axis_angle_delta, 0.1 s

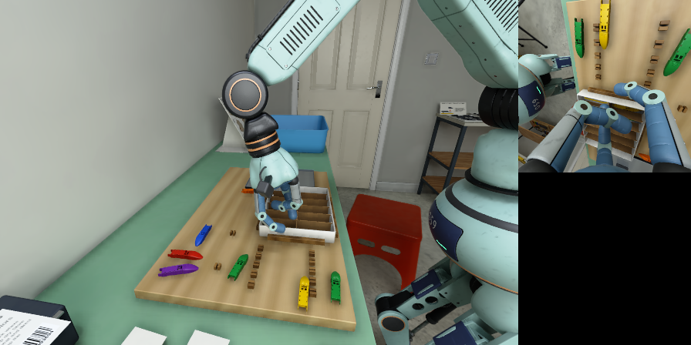R 412 180 907, -33 -1 -94, 84 -45 -29, 35, tips 0 27 106, 21 12 146, -21 12 147. Base. Camera 378 592 1181, 21 -90 -39, -97 -22 -2

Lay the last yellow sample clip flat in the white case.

position: -1.0 3.6 0.0; rotation: -0.26 -0.30 -0.92 19.2; gripper: 3.5; thumb: 0.0 0.0 -0.1; index: 0.0 0.0 0.0; middle: 0.0 0.0 0.1
base: 0.0 0.0 0.0
